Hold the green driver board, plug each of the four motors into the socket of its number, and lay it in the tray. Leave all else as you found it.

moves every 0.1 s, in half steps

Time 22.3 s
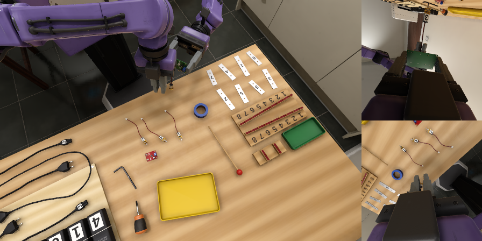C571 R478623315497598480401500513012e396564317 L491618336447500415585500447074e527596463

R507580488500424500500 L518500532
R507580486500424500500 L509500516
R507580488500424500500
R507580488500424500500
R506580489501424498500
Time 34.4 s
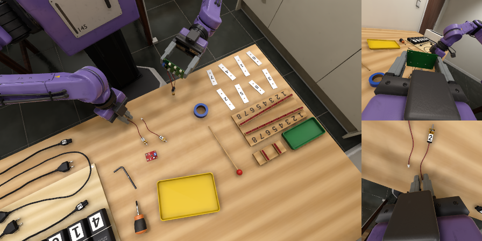C571 R444655304518598490449500414012e354578298 L488618331446500416416488553074e529604460

L500500500487500478500
hold
hold
hold
hold
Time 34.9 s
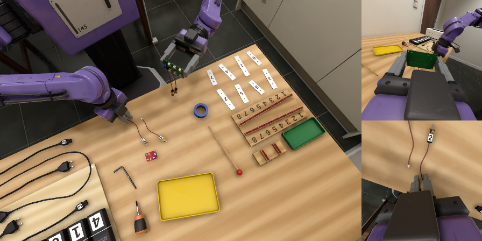C571 R444655304518598490449500414012e354578298 L488618331446500416416500554074e529604460

R500504500
R500508500498498499500
R500516500498496499500
R502520501500494500500
R502520501500494500500
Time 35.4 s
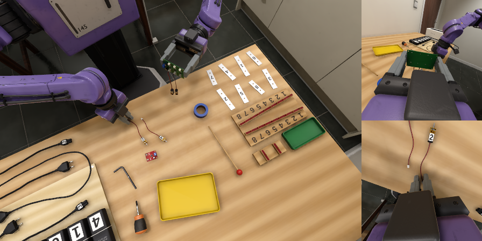C571 R444657304518598490451500413012e355579297 L488618331446500416416500554074e529604460

R502516501
L500498500498500499500
hold
hold
hold
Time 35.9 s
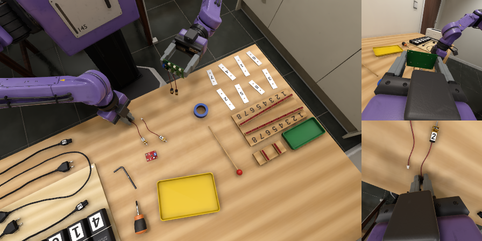C571 R444659304518598490452500412012e355580297 L488618331446500416416500554074e529604460

hold
R500500500500500500488
hold
hold
hold
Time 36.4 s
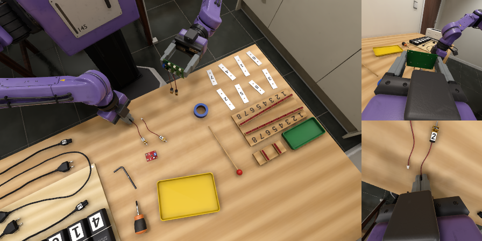C571 R444659304518598490452500412005e355580297 L488618331446500416416500554074e529604460

hold
hold
R503486499
R506468496
R514434492
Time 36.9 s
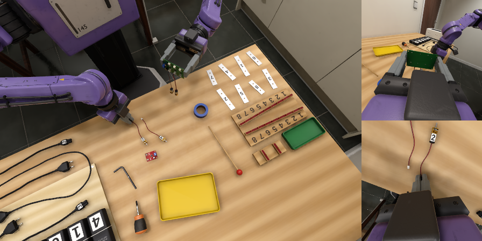C571 R445657304518598490452500412005e355579297 L488618331446500416416500554074e529604460

R521406489
R528380487
R535370487500506500500
R542372496500524500500
R549382506500544500500
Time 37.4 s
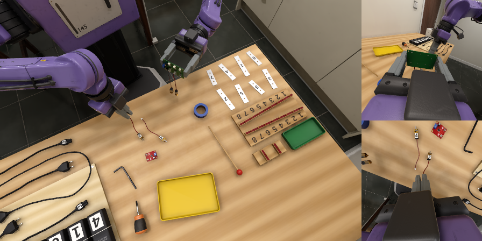C571 R450634301518598489449500414005e357570301 L488618331446500416416500554074e529604460

R551406517500560500500
R551430523500570500500
R546452530500574500500 L500500500
R544466531500574500500
R539476532498574499500
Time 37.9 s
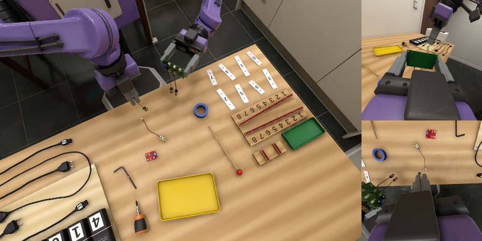C571 R461619306510598482414500449005e372560308 L488618331446500416416500554074e529604460

R539482534498574499500
R539484534498574499500
R538486536500574500500
R538486536500574500500
R538488536500574500500
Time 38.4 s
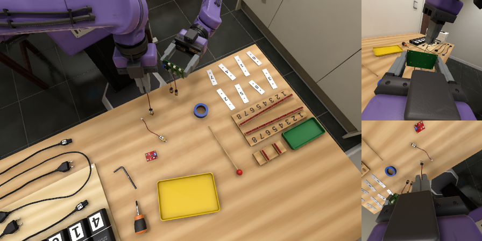C571 R469615313499598479400499502005e386557316 L488618331446500416416500554074e529604460

R539488538498574499500
R540490543498572499500
R543494550498562499500
R544500555500548500500
R536504548500528500500
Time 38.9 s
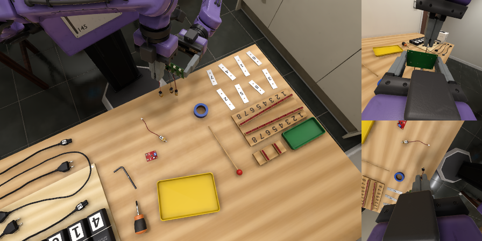C571 R478613323489598481413499549005e401558326 L488618331446500416416500554074e529604460

R523506534
R510504519
R504502508501500498500 L498500499
hold
hold
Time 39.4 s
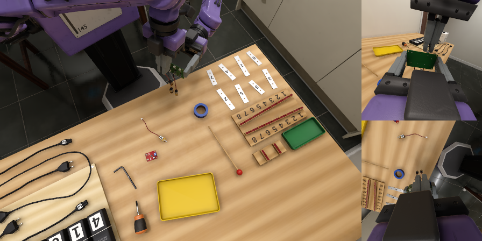C571 R481614327488598482416500554005e404560329 L488618331446500416416500554074e529604460

hold
hold
hold
hold
hold
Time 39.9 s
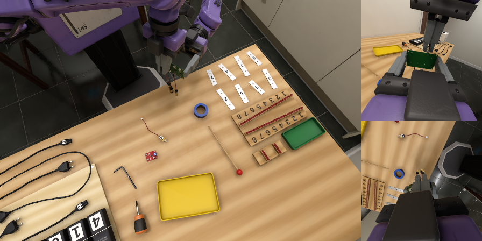C571 R481614327488598482416500554005e404560329 L488618331446500416416500554074e529604460

hold
hold
hold
R501500503
R502502505498502499500
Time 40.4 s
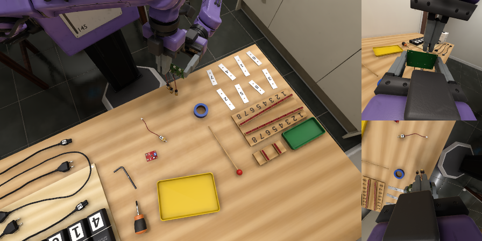C571 R481614327488598482416500554005e404560329 L488618331446500416416500554074e529604460

R504502506
R504500506
R504500508
R505500510
R506500513
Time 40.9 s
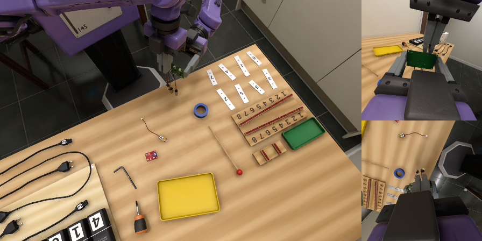C571 R482614329488598481416500555005e405560329 L488618331446500416416500554074e529604460

R510500514
R509500516
R510500519
hold
hold
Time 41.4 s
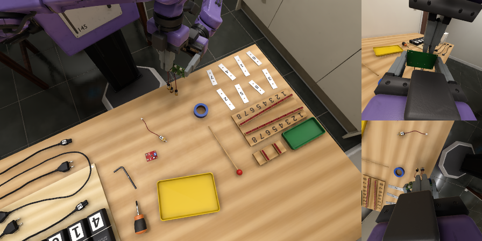C571 R483614330488597480416501555005e407560331 L489618332446500416416500554074e528604460

R499500504
R494500498
R494500493
R494500493
R496500494
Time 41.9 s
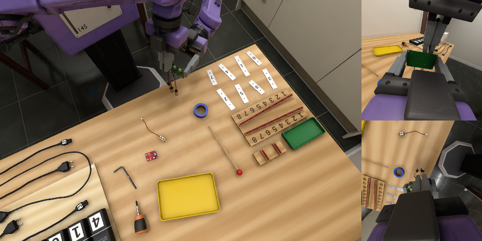C571 R483614330488598481416500555005e406560330 L488618331446500416416500554074e529604460

hold
hold
hold
R498500499499500502510
R498500499499500502507
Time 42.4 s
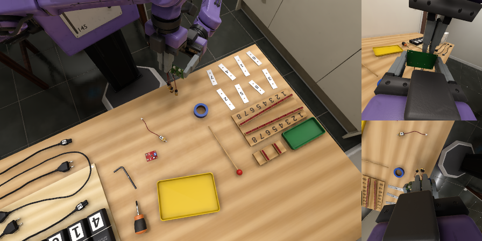C571 R482614329488598482416500555015e406560330 L488618331446500416416500554074e529604459

hold
hold
R499496497
R498488495
R486484480
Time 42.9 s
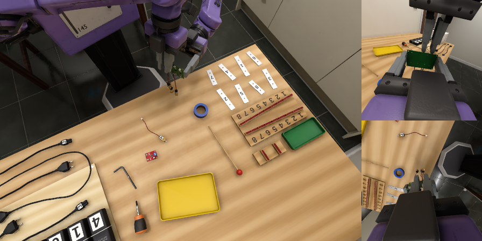C571 R482613329488597481416500554012e406560330 L488618331446500416416500554074e529604460

R470484455500498500500
R454498434500484500500
R446522427500464500500
R449546436500444500500
R456560452500434500500
